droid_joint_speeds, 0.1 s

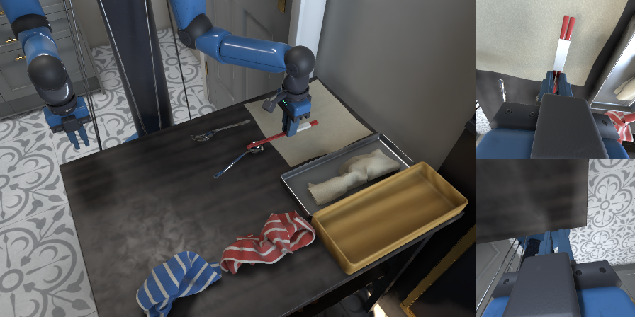R joints -33 0 106 0 -106 2, 376 -27 82, 0 0 -100, 51 -86 0, 14. L joints 58 3 98 0 -101 61, 280 533 56, 0 0 -100, 88 48 0, 12. Torso joints 704. Base. Camera 1026 428 790, -65 -4 -76, -5 100 -1

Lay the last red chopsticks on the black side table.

[0.00, 0.00, 0.00, 0.00, 0.00, 0.00, 0.85, 0.53, 0.13, -0.14, -0.03, 0.03, -0.58, 0.89, 0.000, 0.000, 0.000, 0.00]
